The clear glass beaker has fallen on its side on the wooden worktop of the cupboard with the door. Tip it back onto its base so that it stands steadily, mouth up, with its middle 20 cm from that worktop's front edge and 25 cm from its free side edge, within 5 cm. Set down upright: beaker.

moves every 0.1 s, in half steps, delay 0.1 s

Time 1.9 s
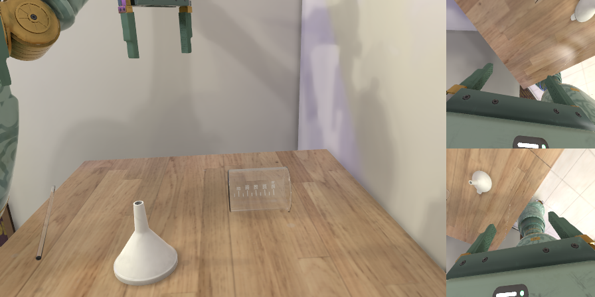C519 R431511334499600501432500427110e374459291 L474510416500600501432500427110e443450481

hold
L515506490498494501500
L538520474496486505500
R500500500 L561532457495478508500
L576540448495474510500
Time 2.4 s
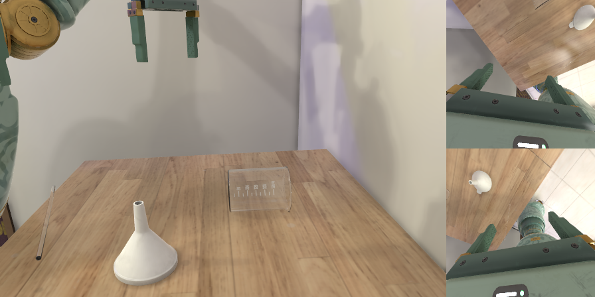C519 R431511334499600501431500427110e374459291 L480513413497600499437497422110e447450478

L580544443493470511500
L581546442493468511500
L580548443493470511500
L579552441493470511500e560530427
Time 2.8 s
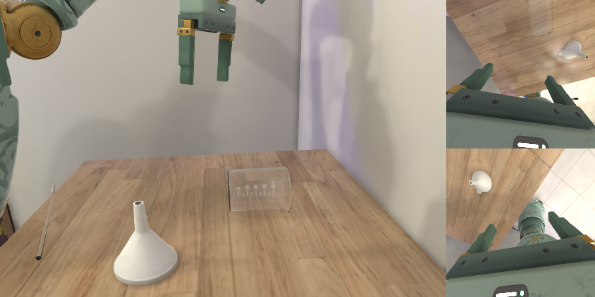C519 R431511334499600500432500427110e374459291 L497523401488599494457490410110e461451464

L577554442495470510500e562550433
L576556440495470510500e560564434
L573560443496470512500e556576432
L570564442497470514500e546578424
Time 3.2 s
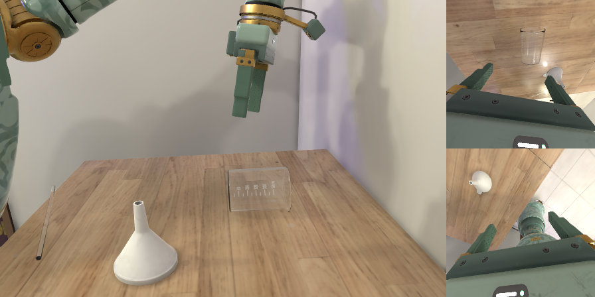C519 R431511334499600500432500427110e374459291 L514535389481598489479485403110e474460448

L558558449496472512500e538574429
L545548460498478508500e527568445
L526530477498486504500e515548467
L509514492498494501500e507522489
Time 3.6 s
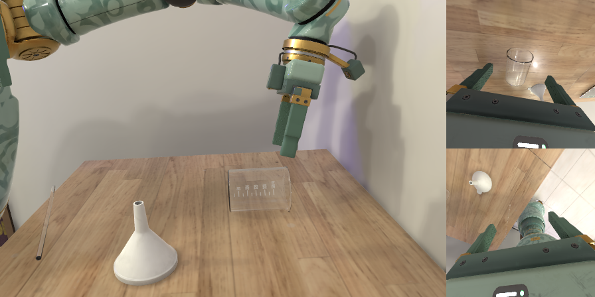C519 R431512334499600501432500427110e374459291 L525547380476596484498483401110e482476432

L501500497
hold
hold
hold
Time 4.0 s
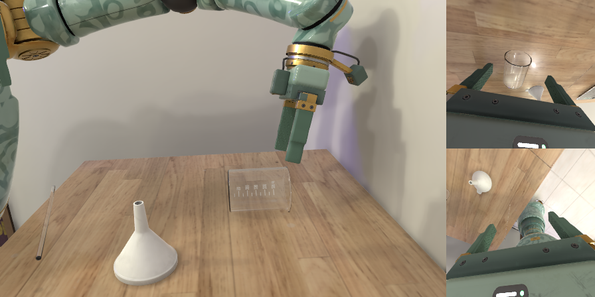C519 R431511334499600501432500427110e374459291 L526547379476596483499483402110e483479431

hold
L498498501
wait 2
L493522504
L490546506
L488564503
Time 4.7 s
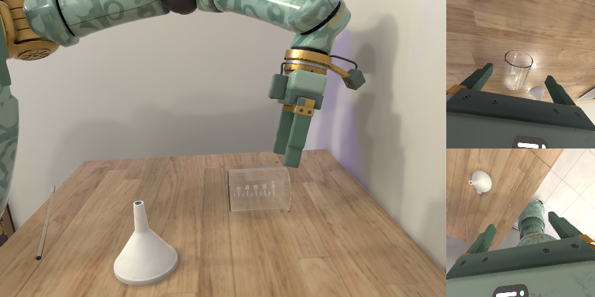C519 R431511334499600501432500427110e374459291 L525551380476596483499483402110e483480432

L485568495
L489556493500498500500
L491540494500498500460
L493520497500500500460
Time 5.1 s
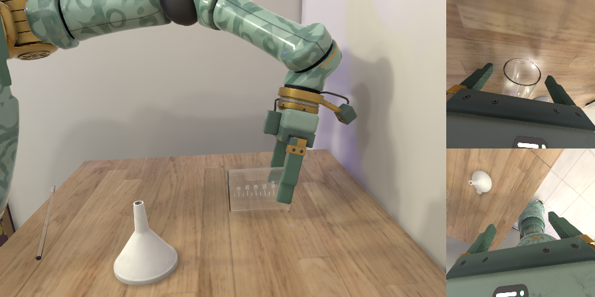C519 R431511334499600501432500427110e374459291 L523564379476596483500483401110e484485431

L497506499500500500460
hold
L498498501
hold
L496496500499502498500
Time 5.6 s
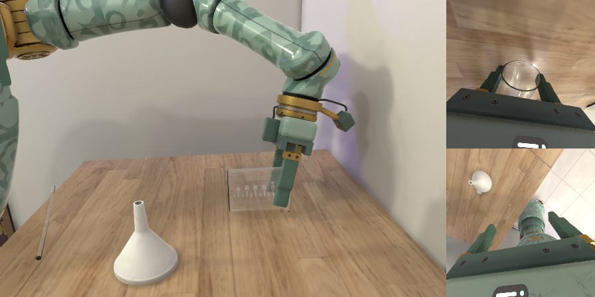C519 R431511334499600501432500427110e374459291 L522565378476596483500483401068e484486431

L484486501500514496500
L471476502499526491500
L454468503498538485500
L442466506496548482500
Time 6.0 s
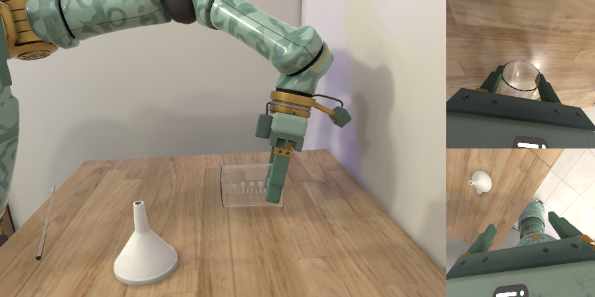C519 R432511334499600501432500427110e374459291 L519563379478596485490483402068e484483434

L439466505494552480500
L441470504492552479500
L444474502490552480500
L447476502486550481500e486504556
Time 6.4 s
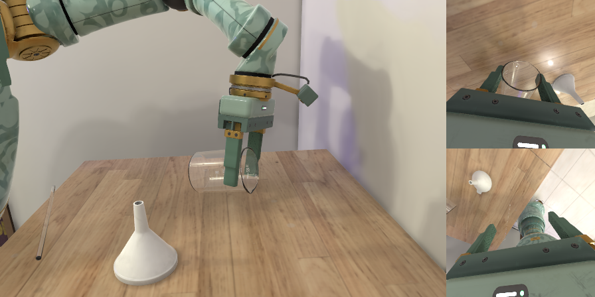C519 R431511334499600501432500427110e374459291 L507557379488598488452483414068e481477445

L449476501483550480500e485514559
L449478501480550479500e483522560
L452478502478548481500
L453480501475546483500
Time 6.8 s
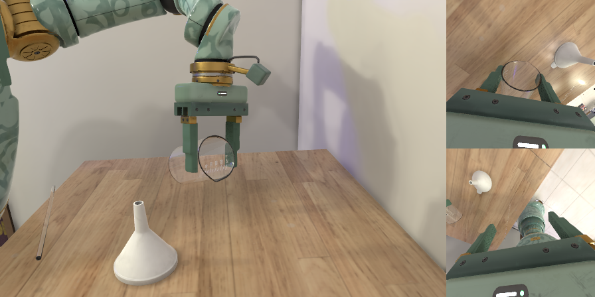C519 R431511334499600501432500427110e374459291 L496552379497598478421484441068e477479457

L455482500472546485500
L460484499470544486500
L462486500466544488500
L462486500464544492500
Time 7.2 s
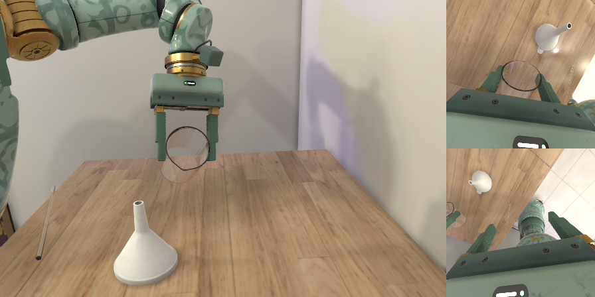C519 R431511334499600501432500427110e374459291 L486549379498591459404486475068e472487470

L464488499462542493500
L467492500462540496500
L471496499460538499500
L473496498458538501500
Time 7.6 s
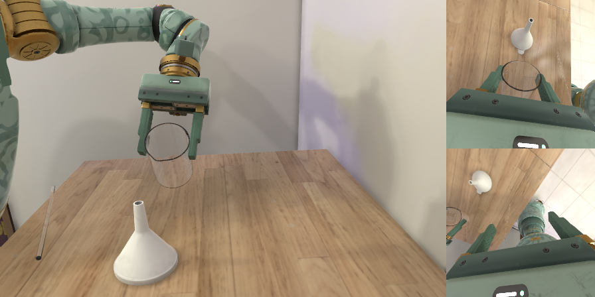C519 R431511334499600501432500427110e374459291 L478547378485577438401489510068e465496481

L474500500457536503500
L478502499459534507500
L487502501470522505500
L493502500485512502500
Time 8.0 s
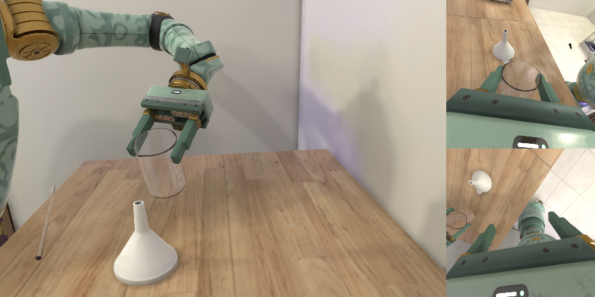C519 R431511334499600501432500427110e374459291 L472547378464554424408493539068e463499483

L496500500492506503500
L499500503494504501500
L501500506494502501500e497506502
L498500501492504503500e498512504
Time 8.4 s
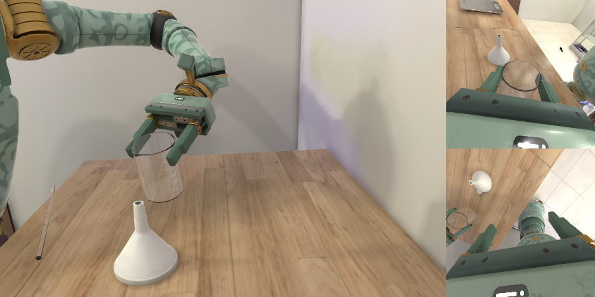C519 R431511334499600501432500427110e374459291 L472547378459546421411495544068e463498482

L497500499492506503500e496536500
L496504498491508501500
L493506497490508504500
L495500496492506503500
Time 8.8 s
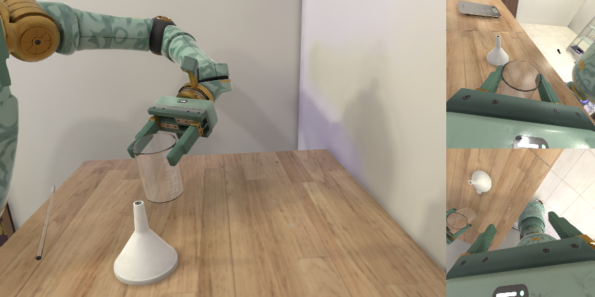C519 R431512334499600501432500427110e374459291 L471548378455541420412497548068e462503482

L496500500494506501500e493536500
L497498502494506501500
L497502502489506505500e488550496
L497506502481510507500e478586488
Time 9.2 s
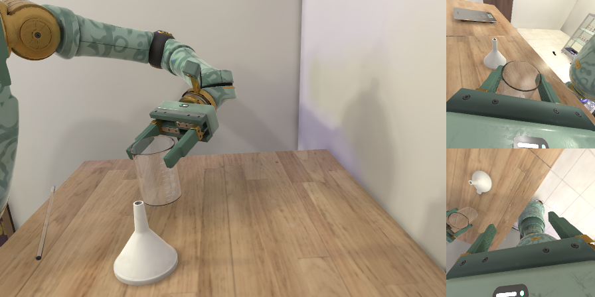C519 R431511334499600501432500427110e374459291 L470548378451536421415498552068e461511482

L497508502481510507500e478588481
L497504499490506504500e489548486
hold
L498498501500500500500
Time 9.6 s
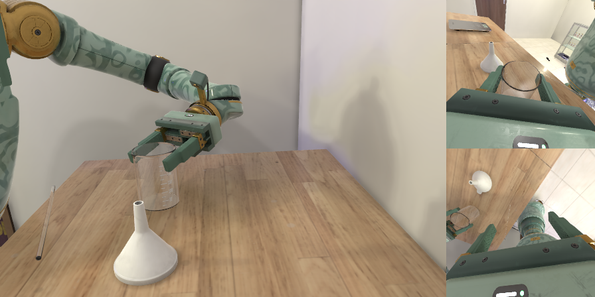C519 R432511334499600501432500427110e374459291 L470549378444525421418500557068e458525479

hold
L500498500
L500500500
L500504500e495512496
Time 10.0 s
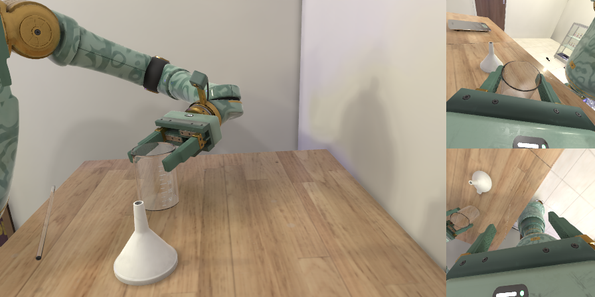C519 R431511334499600501432500427110e374459291 L470549378444525421418500557068e458525479

L498510501e491522494
L498510501e491522494
L498510501e492520495
L500510500e495520492
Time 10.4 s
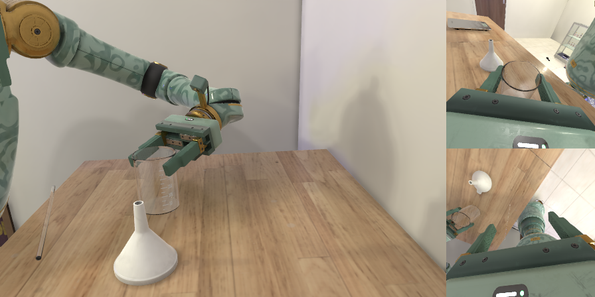C519 R431511334499600501432500427110e374459291 L470551378444524421418500557068e456529478

L500512500e493520493
L498498501e501496502
Le503488505
hold
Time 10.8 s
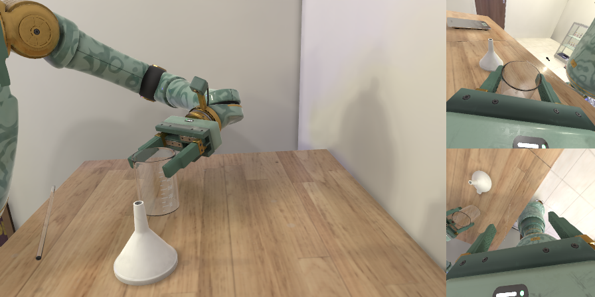C519 R431512334499600501432500427110e374459291 L470552378444525421418500557068e455531478

hold
hold
hold
L500500500500500500540
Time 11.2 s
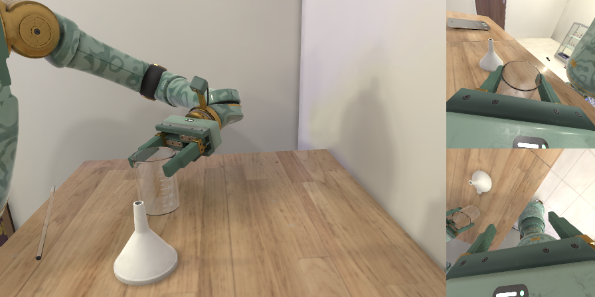C519 R431511334499600501432500427110e374459291 L470552378444525421418500557068e456530478

L500498500500500500540
L500498500500500500531
hold
L501492506
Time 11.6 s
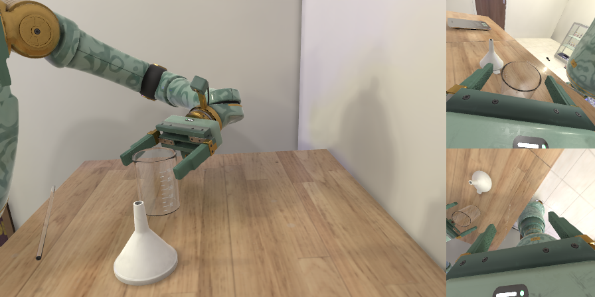C519 R431511334499600501432500427110e374459291 L470552378444525421418500557110e456530478

L508476516e496498505
L515456524e494500506
L517436527e496500505
L513424525e495512496
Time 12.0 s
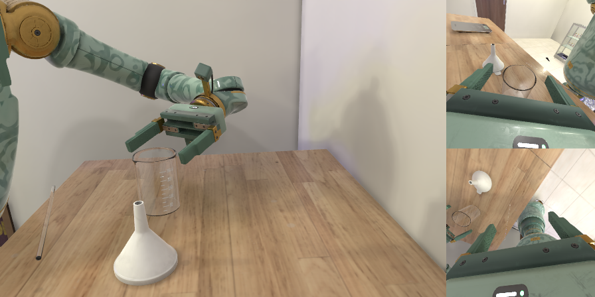C519 R431511334499600501432500427110e374459291 L473545381445525420418500557110e455530479

L510420520e496530482
L507424515e499542468
L502434511498502501500e504552453
L501452506e503550448
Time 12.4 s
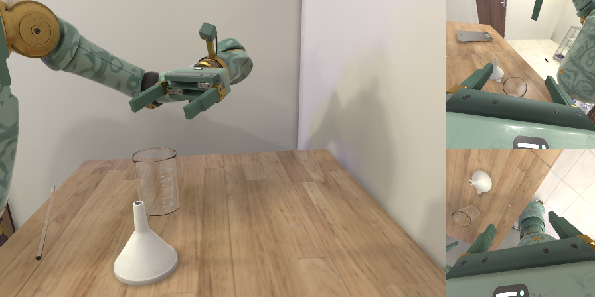C519 R431511334499600501432500427110e374459291 L475528385445525421418500557110e454535476

L501478502e501528468
Le501508490
L498500501500500500500
hold
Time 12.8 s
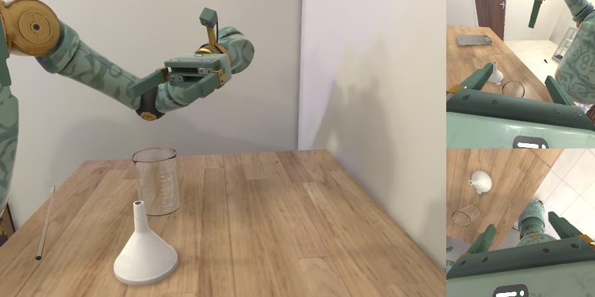C519 R431511334499600501432500427110e374459291 L475524386444524421418500558110e454541469

hold
hold
hold
hold
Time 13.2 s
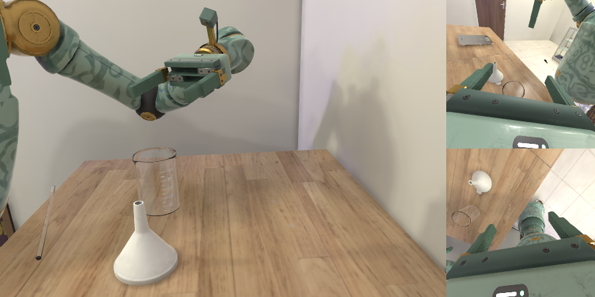C519 R431511334499600501432500427110e374459291 L475524386444524421418500557110e454541470

hold
hold
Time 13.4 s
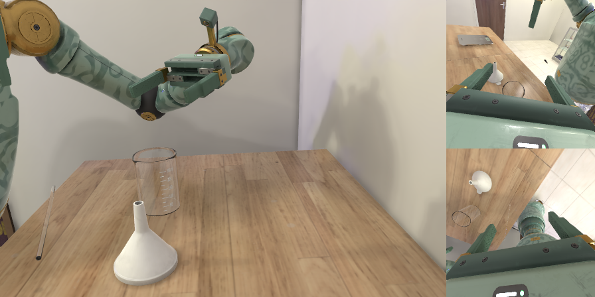C519 R431511334499600501432500427110e374459291 L475524386444524421418500557110e454541470

hold
hold
hold
hold
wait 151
done
